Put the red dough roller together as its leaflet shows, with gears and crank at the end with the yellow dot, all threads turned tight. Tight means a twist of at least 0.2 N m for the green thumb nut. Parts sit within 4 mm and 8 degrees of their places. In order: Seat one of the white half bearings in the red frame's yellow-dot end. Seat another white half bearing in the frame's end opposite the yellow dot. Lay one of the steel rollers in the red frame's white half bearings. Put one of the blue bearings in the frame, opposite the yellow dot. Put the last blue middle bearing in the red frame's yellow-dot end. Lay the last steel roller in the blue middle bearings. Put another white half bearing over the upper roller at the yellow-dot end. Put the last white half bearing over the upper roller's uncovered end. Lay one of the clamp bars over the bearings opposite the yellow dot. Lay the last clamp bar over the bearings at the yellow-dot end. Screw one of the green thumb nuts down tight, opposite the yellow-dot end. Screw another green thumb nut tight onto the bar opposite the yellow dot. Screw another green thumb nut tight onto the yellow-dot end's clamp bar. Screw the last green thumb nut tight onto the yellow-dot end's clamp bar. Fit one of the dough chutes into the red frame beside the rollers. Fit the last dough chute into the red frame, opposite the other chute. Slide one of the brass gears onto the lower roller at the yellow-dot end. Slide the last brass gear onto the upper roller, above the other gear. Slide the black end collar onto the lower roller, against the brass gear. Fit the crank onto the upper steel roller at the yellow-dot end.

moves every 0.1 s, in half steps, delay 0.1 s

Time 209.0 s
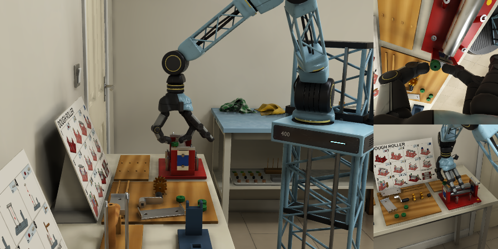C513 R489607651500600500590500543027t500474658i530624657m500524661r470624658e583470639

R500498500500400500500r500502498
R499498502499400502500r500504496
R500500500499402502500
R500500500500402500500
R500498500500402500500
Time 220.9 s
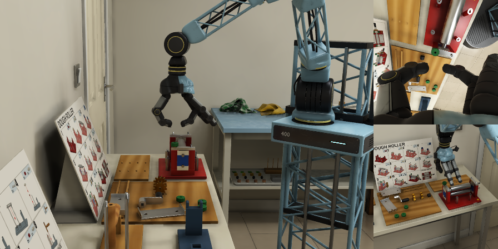C513 R491590646500600499595500531029t500472658i530620661m500525660r470624657e591465643

R509498460500432500500
R509504462500432500500
R510508468500432500500
R509510470500432500500
R508512471500432500500
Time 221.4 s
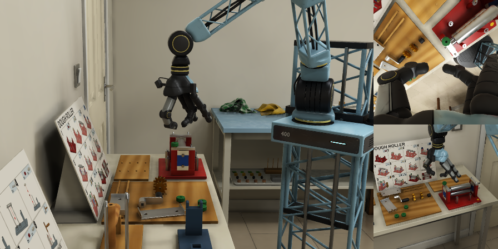C513 R493590637500600500559500581030t500472658i530620661m500525660r470624657e592462649

R507512469498434499500
R508512471498434499500
R508512471499432502500
R509514472499432502500
R509512470500432500500
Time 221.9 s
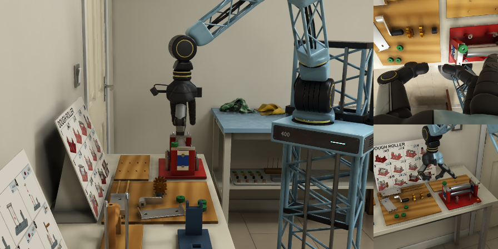C513 R495594629500600500500500600030t500472658i530620661m500525660r470624657e590461652

R508512471500432500500
R509512470498432499500
R509512472498432499500
R508512471497432500500
R509512470499432502500
